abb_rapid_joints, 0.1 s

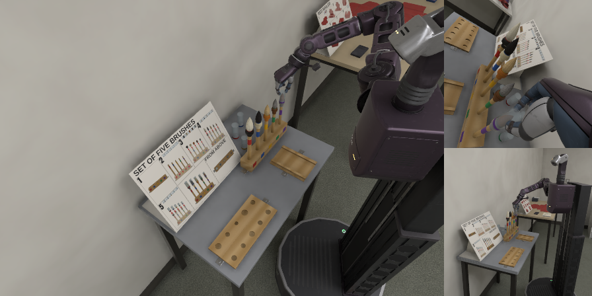R joints 65 109 -88 117 112 -35 -39, 321 -395 241, -1 0 -100, 85 53 0, 8, tips 13 25 104, 13 55 105, 5 37 54, -8 33 49, -18 34 44. Torso joints 740. Base. Camera 347 572 1058, 16 -61 -77, -98 -17 -7
MoveAbsJ [64.8,108.7,-87.6,116.9,111.6,-35.3,-39.0], vmax, fine, tool0;
g_MoveTo 8.3;
Set_thumb [12.6,25.0,104.3];
Set_index [12.5,55.0,104.9];
Set_middle [5.4,36.7,53.5];
Set_ring [-7.9,33.4,48.7];
Set_little [-17.9,33.8,43.9];
Set_torso [740.0];
Set_base [0.0,0.0,0.0];

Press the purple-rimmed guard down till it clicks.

MoveAbsJ [64.7,108.5,-87.7,116.8,111.5,-35.1,-39.0], vmax, fine, tool0;
g_MoveTo 0.0;
Set_thumb [13.5,36.8,100.7];
Set_index [14.8,42.9,102.1];
Set_middle [5.4,37.7,52.6];
Set_ring [-8.0,34.4,47.9];
Set_little [-17.7,33.9,43.7];
Set_base [0.1,0.2,0.0];
